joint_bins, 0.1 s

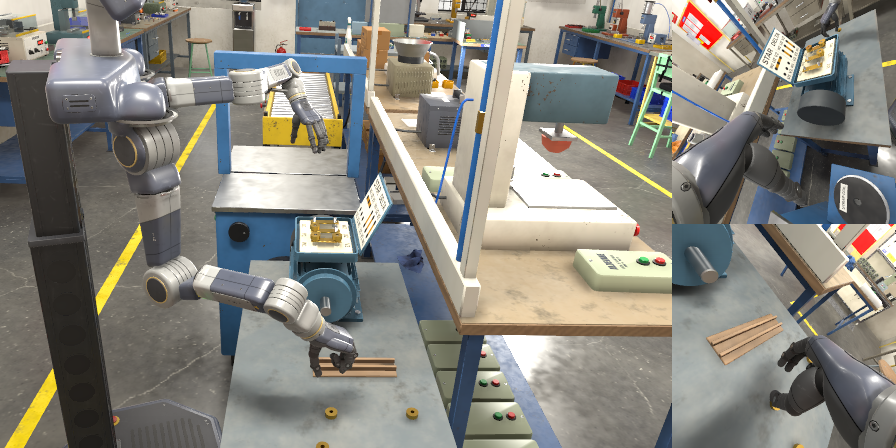R joints 53 12 -2 85 31 -77 -57, 402 -449 832, -1 1 -100, 100 8 -1, 38, tips 15 20 124, 23 73 125, 6 73 126, -10 40 66, -21 39 59. L joints -3 95 95 50 -63 -105 -113, 594 299 1092, 0 0 -100, -34 94 0, 96, tips 15 12 123, 21 -106 124, 4 -106 125, -13 -107 122, -28 -104 102. Torso joints 661. Base. Camera 10 -1350 1631, 36 83 -42, 93 -37 5

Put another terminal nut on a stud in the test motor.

131 134 130 115 131 129 115 101 128 128 128 128 128 128 128 128 128 128 128 128 128 128 128 128 128 128 128 128 128 128 255 128 128 128 128 128 128 128 128 128 128 128 128 128 128 128 128 128 128 128
